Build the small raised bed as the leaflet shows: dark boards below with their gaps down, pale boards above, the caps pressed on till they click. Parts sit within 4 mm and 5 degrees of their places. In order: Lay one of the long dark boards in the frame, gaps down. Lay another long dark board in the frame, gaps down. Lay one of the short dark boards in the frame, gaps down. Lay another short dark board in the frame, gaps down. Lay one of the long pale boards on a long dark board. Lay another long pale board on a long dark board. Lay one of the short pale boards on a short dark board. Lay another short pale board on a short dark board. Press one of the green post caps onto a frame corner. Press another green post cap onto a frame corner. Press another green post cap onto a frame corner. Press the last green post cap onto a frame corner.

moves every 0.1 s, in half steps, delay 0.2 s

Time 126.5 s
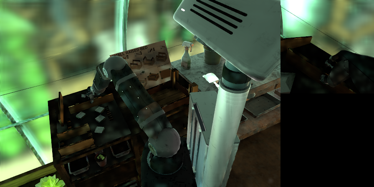C538 R396707510473596505465485592019t515532624i524566625m507565625e461602429

Rt500496500i500499500m500501500
Rm500503501
R500500500t499492502i501500501
Ri500497501
Ri500496500
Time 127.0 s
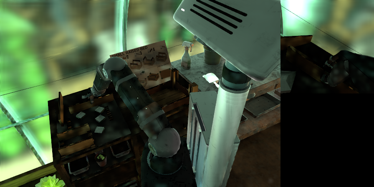C538 R396707510473596506465485592020t515529624i524564625m506565625e461602429

Ri500494500
Ri500494500
Ri500495500
Ri500494500
Ri500494500
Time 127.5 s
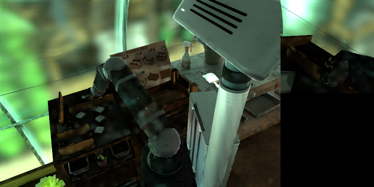C538 R396707510473596506465485592018t515528624i524556626m506565625e461602429

Rt500503499i500498499m500499500
Rt501511498i499496498m500495499
Rt501517496i498494497m500492498
Rt502518495i498492496m500493497
Ri497489496m499494498
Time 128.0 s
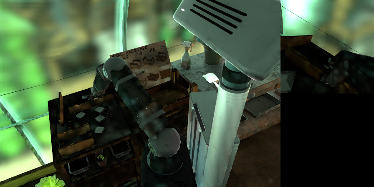C538 R396707510473596506465485592010t515532624i524554626m506561624e461602429

Ri497488496m499495498
hold
Rt505514495
Rt505515495i497489495
R500498500
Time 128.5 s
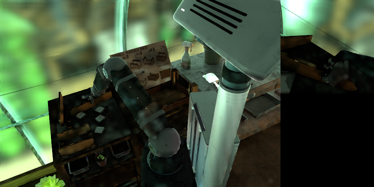C538 R396707510473596506465485592007t513534624i524553626m506559624e461602429

R500482500
R500458500
R502428499
R501406497
R496400479497498499500
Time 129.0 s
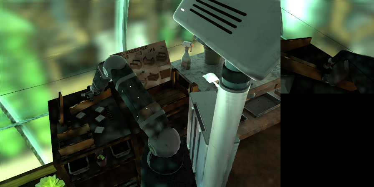C538 R396696510472596506465484592007t513534624i525553625m506559624e463597427

R490406457496496498500
R484414439493494497500
R481422427493492497500
R480428421492492495500
R480432421491490496500
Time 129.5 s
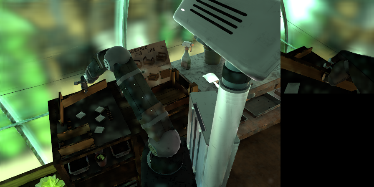C538 R393675499474596501461488591007t513534624i525553625m506559624e469582414

R481444434493492497500t506515495
R484460451494494499500
R489478471496496498500
R495492489
hold
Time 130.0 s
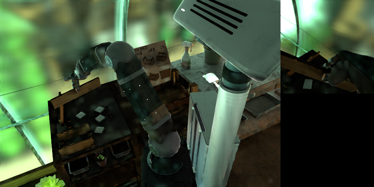C538 R390662484476597495455494589007t514534624i525553626m506559623e472575404

R499500498
hold
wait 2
B499500500
B493500500
Rt506515495i496488495m500495498 B484500500
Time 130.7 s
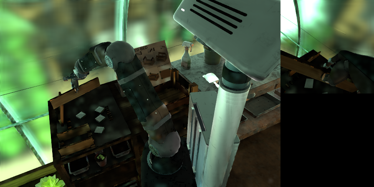C538 R389662483476597495455494589007t514534624i525553626m506559623e472575404

B474500500
B465500500
B457500500
B450500500
B443500500
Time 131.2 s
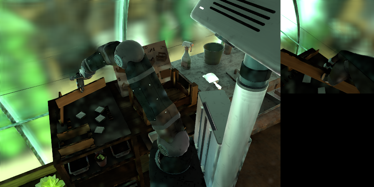C538 R404662483477597495455494589007t515533624i524554626m506557623e487575404

B437500500
B433500500
B431500500
B430500501
B430500501
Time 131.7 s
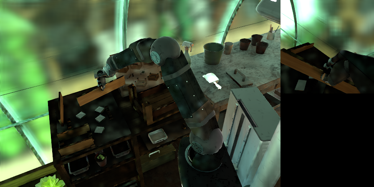C538 R434662483476597495455494589007t515533624i524554626m506557623e521575404

B431500501
B434500500
B438500500
B443500501
B450500501
